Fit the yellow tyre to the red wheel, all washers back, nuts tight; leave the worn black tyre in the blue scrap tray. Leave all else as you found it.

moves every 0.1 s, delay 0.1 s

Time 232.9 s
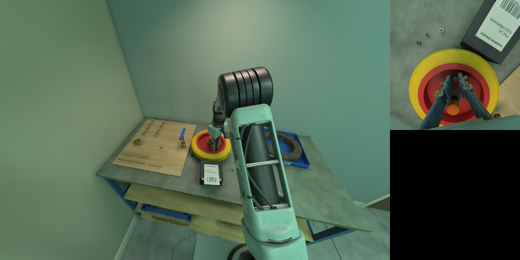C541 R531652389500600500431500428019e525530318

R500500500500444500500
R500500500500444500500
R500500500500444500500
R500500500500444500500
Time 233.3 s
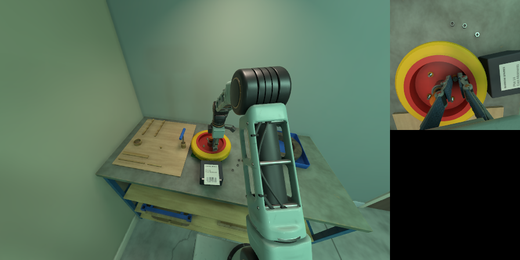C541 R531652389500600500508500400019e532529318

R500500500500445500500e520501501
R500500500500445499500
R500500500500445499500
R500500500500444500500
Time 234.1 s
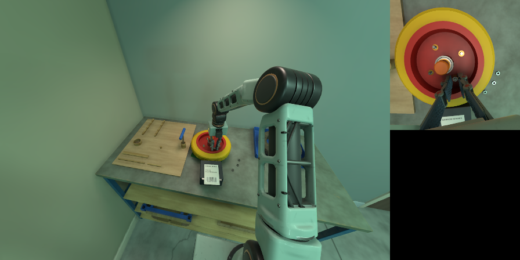C541 R531652389500600500598500517019e547531319

R500500500500444500500e520506502
R500501500500445499500
R501501500500445499500
R499500500500445500500
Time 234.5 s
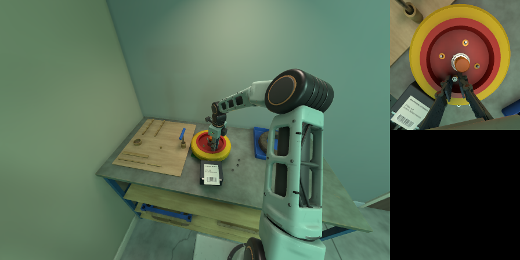C541 R531652389500600500553500585019e555533320

R500500500500444500500
R500500500500444500500
R500500500500444500500
R500500500500445499500e520512502
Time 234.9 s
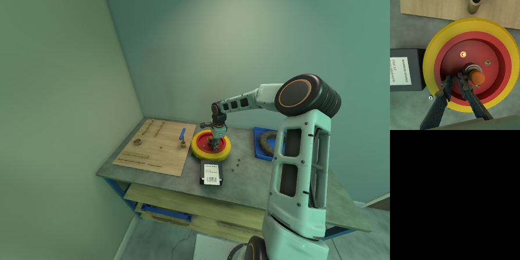C541 R531652389500600500473500596019e562536320

R500500500500445499500
R500501500500445500500
R500501500500444500500
R500500499500444500500
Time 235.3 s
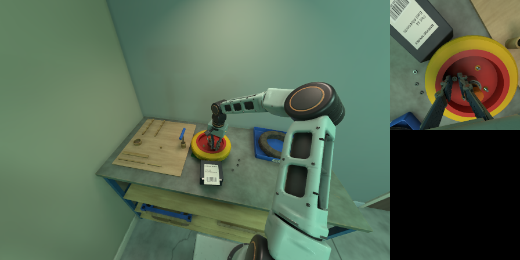C541 R531652389500600500410500544019e570541321

R500500499500448500500
R500500500500467500500
R500500500500489500500
hold
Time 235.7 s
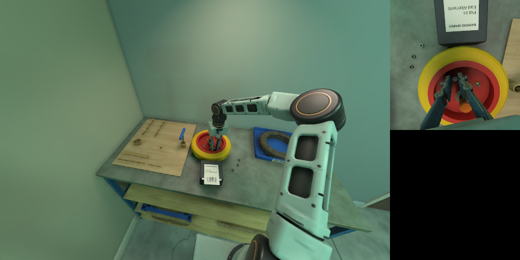C541 R531651389500600500401500486019e576545321

hold
R500500500500501500495
R500500500500506500481
R500500500500525500500
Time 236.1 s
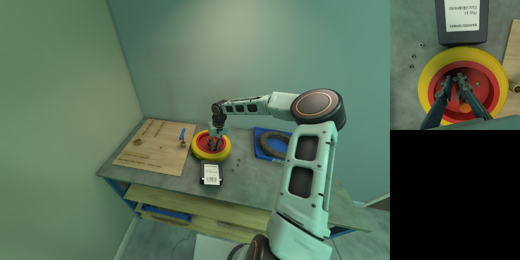C541 R531652389500600501401500487013e576545321

R500500500500544500500
R500500500500554500500
R500500500500555500500e486490499
R500500500500556500500
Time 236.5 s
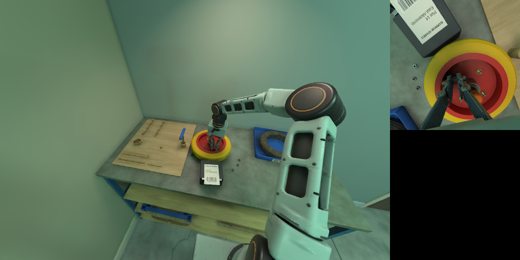C541 R532652389500600501413500550012e571541321

R500500500500556501500
R500500500500555501500
R500500500500556500500
R500500500500557500500
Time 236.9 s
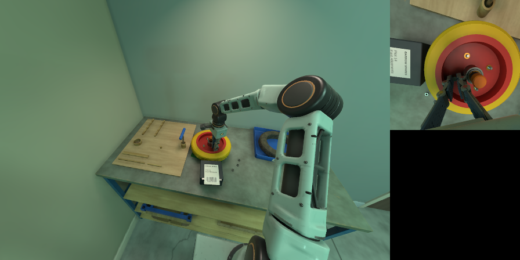C541 R531652389500600501478500598012e564537320

R500500500500556501500
R500500500500555501500
R500500500500555500500
R500500500500555500500
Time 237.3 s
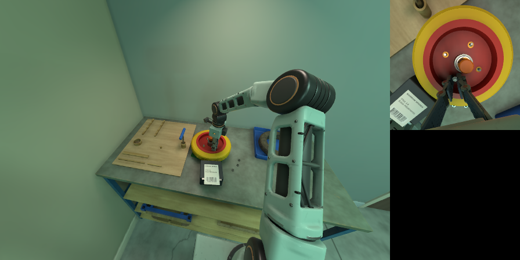C541 R531652389500600500558500581012e556533320

R500500500500555501500e486496500
R500500500500556501500
R500500500500556501500
R500501500500555500500
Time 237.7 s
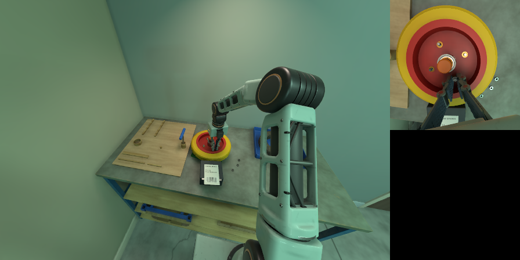C541 R531652389500600500599500511012e549531319

R500501500500555500500
R500501500500556500500
R500501500500556500500
R500501500501555500500
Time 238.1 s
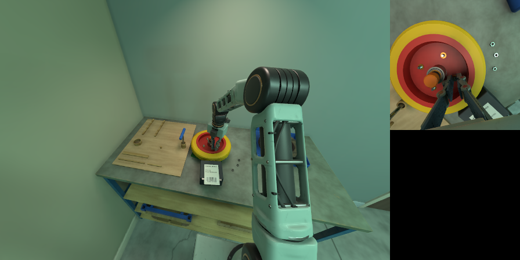C541 R531652389500600500574500433012e541530319

R500501500501555500500
R500501500501555500500e487500499
R500501500501555500500
R500501500501555500500
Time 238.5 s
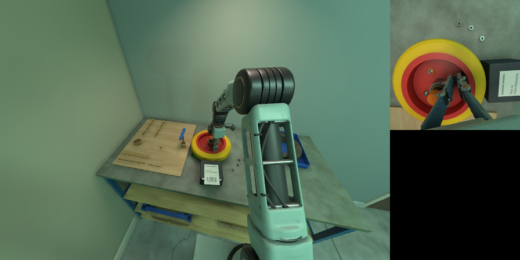C541 R531652389500600500501500400012e534530319

R500501500501555500500
R500501500501556500500
R500501500501555500500
R500501500500556500500
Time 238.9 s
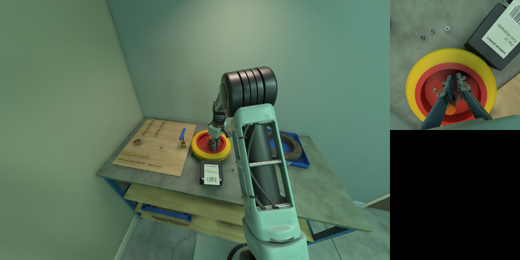C541 R531652389500600500427500432012e527530318

R500501500500552500500
R500501500501533500500
hold
hold
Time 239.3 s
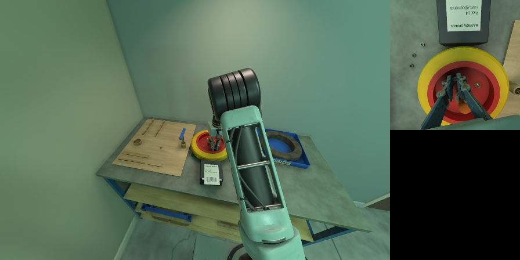C541 R531652389500600500401500486012e520532318

R500501501500500500500
hold
hold
R500500500500499500510
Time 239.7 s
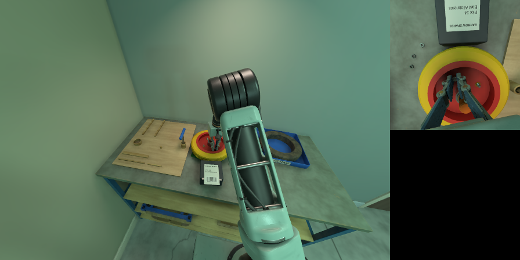C541 R531652389500600500401500486012e520532318

R500500500500494500506
R500500500500475500500
R500500500500455500500
R500500500500446500500
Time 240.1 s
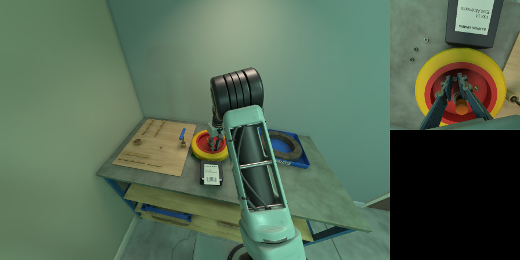C541 R531652389500600500408500462018e521531318

R500499500500444500500
R500499500500444500500
R500500500500445500500
R500500500500445500500e521499502
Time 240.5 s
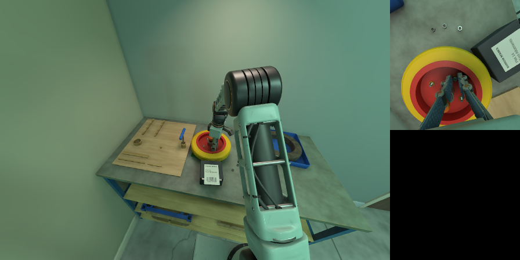C541 R531652389500600500467500406018e528530318

R500500501500444500500
R501500501500444500500
R500500500500445500500
R500500499500445500500
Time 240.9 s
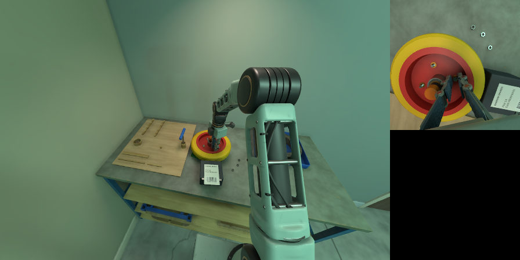C541 R531652389500600500547500412018e537529319

R500500500500444499500
R500500500500445499500
R499500500499445500500
R500500500499445500500
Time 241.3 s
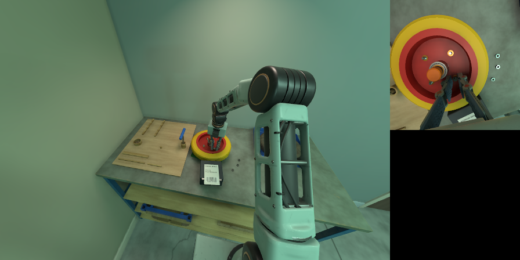C541 R531652389500600501597500476018e544530319

R501500500500444500500
R500500500500444500500
R500500500500445500500e520506502
R500501500500445499500
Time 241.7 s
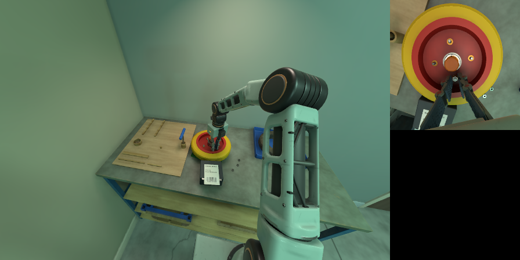C541 R531652389500600500583500556018e551532319

R501501499500445499500
R499500500500444500500
R500500500500445500500
R500500500500445500500
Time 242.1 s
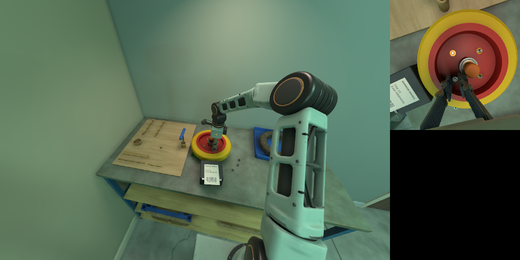C541 R531652389500600500514500599018e559534320

R500500500500444500500e520511502
R500500500500445499500
R500500500500444499500
R500500500500443500500
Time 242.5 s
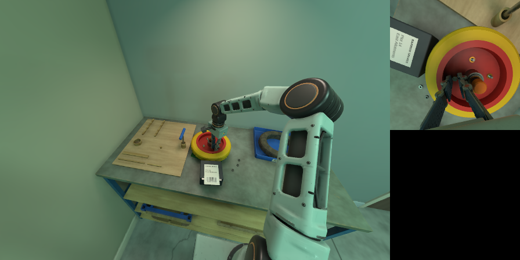C541 R531652389500600500436500577018e567538321

R500501500500445500500
R500501500500445500500
R500500500500448500500e516514503
R501500500500468500500
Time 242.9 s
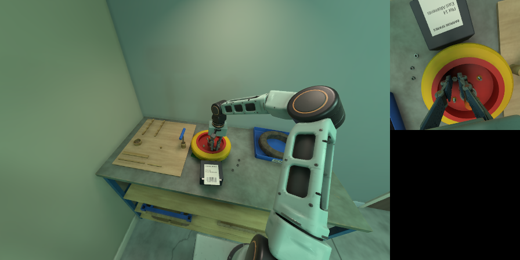C541 R531652389500600500400500505018e573543321

R500500500500489500500
hold
R499500500500500500500
hold
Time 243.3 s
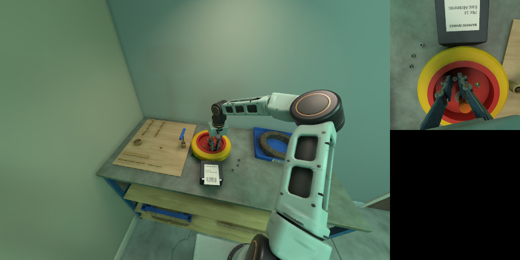C541 R531652389500600500401500485018e576546322

R501500500500500500496
R500500500500501500500
R500500500500506500485
R500500500500525500500
R500500500500544500500
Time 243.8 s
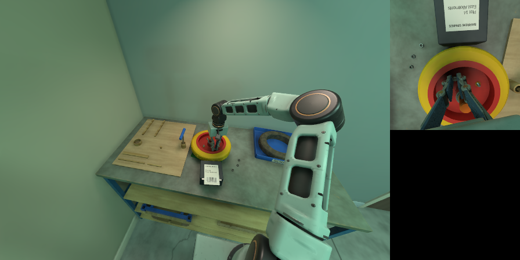C541 R531652389500600500401500489013e576546322

R500500500500554500500
R500500500500556500500
R500500500500556500500e486491498
R500500500500556500500
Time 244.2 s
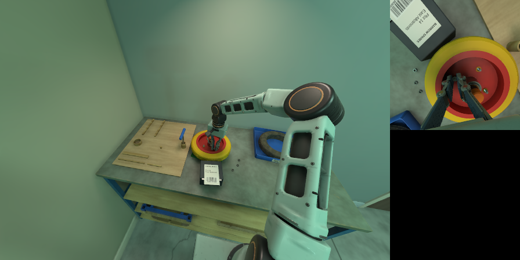C541 R532652389500600500419500558012e569541321

R500500500500556501500
R500500500500556501500
R500500500500556500500
R500500500500556500500
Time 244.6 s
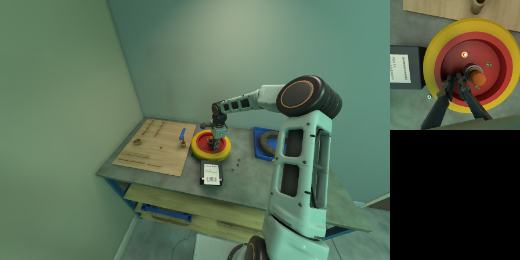C541 R532652389500600500489500599012e563536320

R500500500500556500500
R500500500500555500500
R500500500500555501500
R500500501500556501500
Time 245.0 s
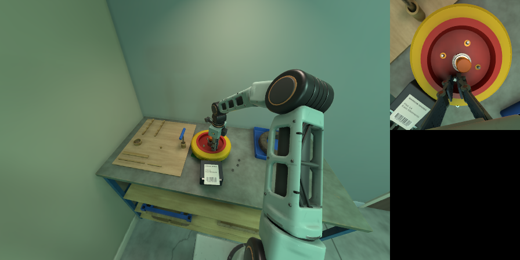C541 R531652389500600500566500575012e555533320

R500500501500555500500
R500500501500556500500
R500500501500556500500e486496499
R500500501500555500500
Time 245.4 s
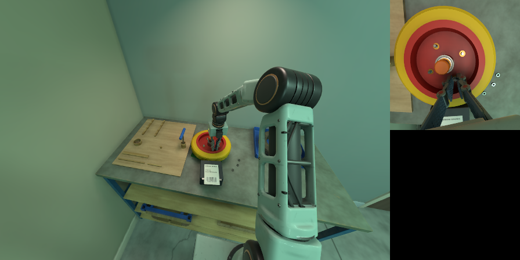C541 R531652389500600500600500501012e547531319

R500500501501556500500
R500500501501556500500
R500500500501555500500
R500500500501555500500
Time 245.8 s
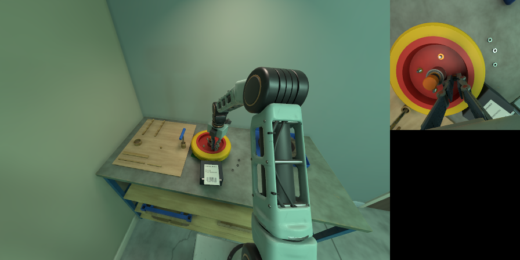C541 R531653389500600500568500426012e540530319

R500500500501556500500
R500500500501556500500
R500500500501555500500
R500500500501556500500
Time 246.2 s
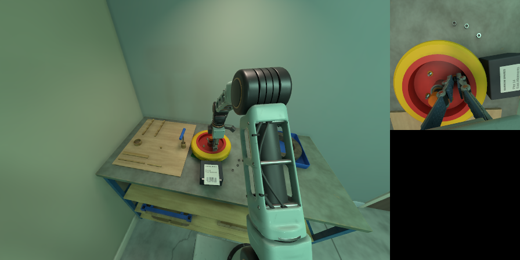C541 R531653389500600500491500400012e532530319

R500500500500556500500
R500500500500556500500e486503499
R500501500501555500500
R500501500501553500500
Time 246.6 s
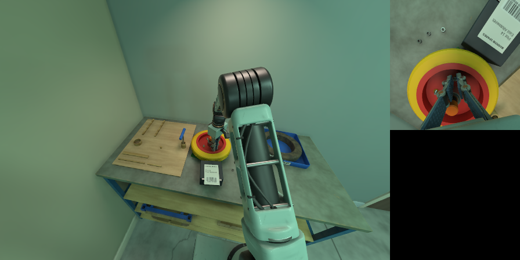C541 R531653389500600500420500439012e525531318

R500500500500533500500
R500500500500512500500
hold
hold
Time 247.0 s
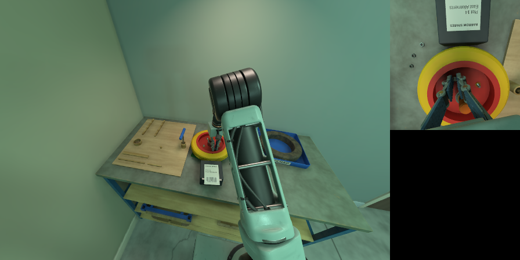C541 R531652389500600500401500486012e520531318

R500500500500499500510
R500499500500494500506
R500499500500475500500
R500500500500455500500
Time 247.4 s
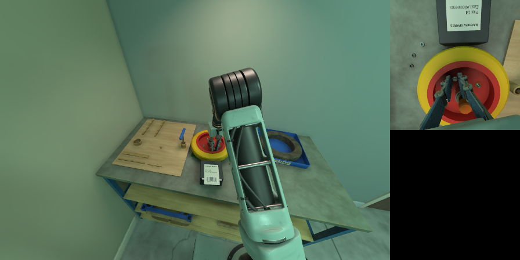C541 R531652389500600500402500482018e521531318

R500500500500446500500
R500500500500445500500
R500500500500444499500
R501500500500445499500
